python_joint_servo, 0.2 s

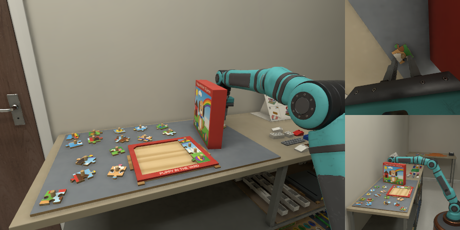R joints -10 27 68 0 85 5, 912 150 61, 0 0 -100, -9 100 0, 28. Camera -70 429 400, 95 0 -31, 0 -100 1
arm.servo_j([-0.175, 0.470, 1.181, -0.001, 1.484, 0.085])
arm.gripper.move(0.028)

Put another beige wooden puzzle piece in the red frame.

arm.servo_j([-0.176, 0.473, 1.217, -0.001, 1.445, 0.086])
